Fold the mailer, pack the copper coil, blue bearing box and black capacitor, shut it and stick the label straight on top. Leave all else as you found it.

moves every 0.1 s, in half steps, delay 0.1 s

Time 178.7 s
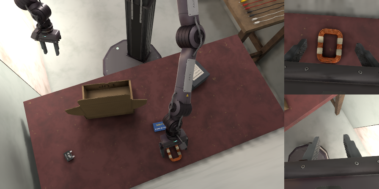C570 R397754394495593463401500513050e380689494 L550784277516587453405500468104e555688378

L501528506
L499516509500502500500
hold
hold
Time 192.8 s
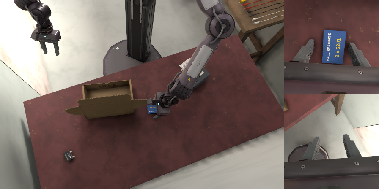C570 R397754394495593463401500513050e381689494 L526790332469595496489500599073e581678385

hold
L499500502500500500497
hold
L501500503500500500497
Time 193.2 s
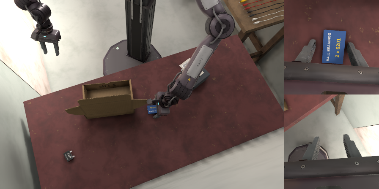C570 R397754394495593463401500513050e381689494 L526790332469595496489500599067e581678385

L501502503
L502502501500500500497
hold
L499500502500500500497
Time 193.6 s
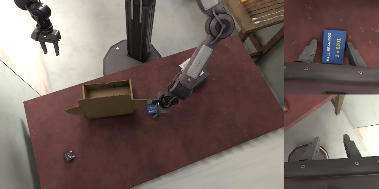C570 R397754394495593463401500513050e381689494 L527790332469595497489500599061e581679384

hold
L499500502500500500497
hold
L501500503500500500497
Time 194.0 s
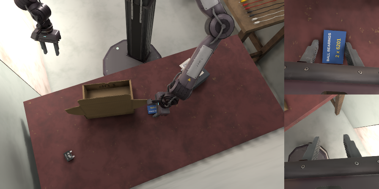C570 R397754394495593463401500513050e381689494 L526790332469595497489500599055e581679384

hold
L502502501498500499497
hold
L501500503500500500497
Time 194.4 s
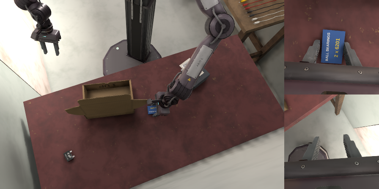C570 R397754394495593463401500513050e381689494 L526790332470595496489500599050e581679384

hold
L499500502500500500497
hold
L499502502500500500497
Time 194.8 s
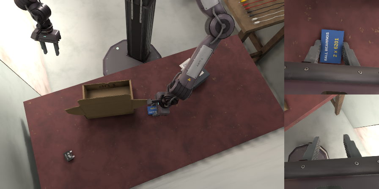C570 R397754394495593463401500513050e381689494 L526790332470595497489500599045e581679384

hold
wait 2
L497470505500496500500
L492438512500492500500
L478424526499478502500
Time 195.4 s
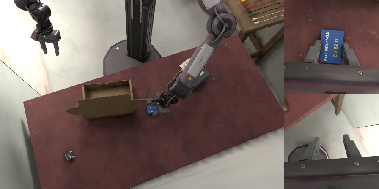C570 R397754394495593463401500513050e381689494 L526785332470595496487500599045e582677385

L460428545500464500500e539464514
L448432554500456500500
L443440555500452500500
L434448552502448501500
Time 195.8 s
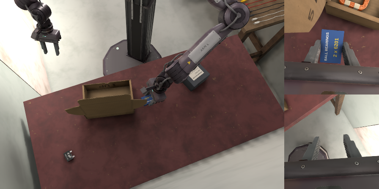C570 R397754394495593463401500513050e381689494 L517769342472595487460501592045e591670388

L424454538502448501500
L413466518500448500500
L404478502500448500500
L402484494499448502500
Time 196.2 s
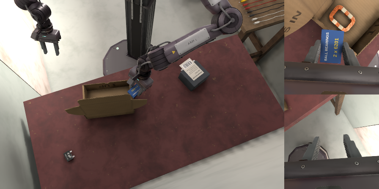C570 R397754394495593463401500513050e381689494 L499760348479595477427500569045e586675386

L402486491500450500500e391550465
L402488491500450500500
L403490490500450500500
L405502491500448500500
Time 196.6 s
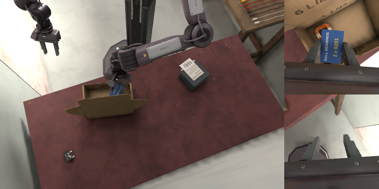C570 R396754394495593463401500513050e381689494 L477757345489595471407500536045e563686379

L406512489499448502500
L409528491499450502500
L416542491500454500500
L445566492500468500500
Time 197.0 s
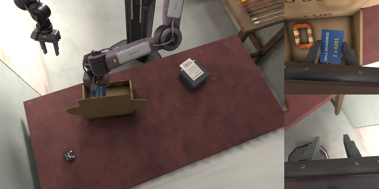C570 R396754394495593463401500513050e381689494 L456761343501595469400500498045e533691379

L476588493499484502500
L497596491e474500506
L504590491e476500508
L506572492e478502511
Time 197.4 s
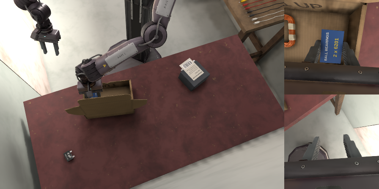C570 R396754394495593463401500513050e380689494 L450779341505595469401501486045e520691382

L505554496501500503509
L503528499
L504508501
hold
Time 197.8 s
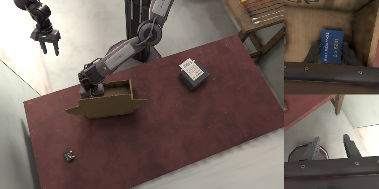C570 R396754394495593463401500513050e381689494 L450789340505595470401500486045e516692385

hold
hold
hold
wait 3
L506502502
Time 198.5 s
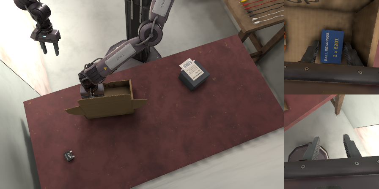C570 R396754394495593463401500513050e381689494 L450789340504595470401500486054e517692384

hold
hold
hold
L503460507
L502418511
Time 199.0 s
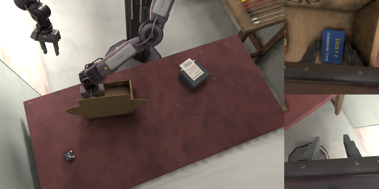C570 R396754394495593463401500513050e381689494 L451789340504595470401500486054e517692384

L505404513498502499500e530492481
L515408517497506501500e529494486
L536426525493516503500
L561450532489528502500
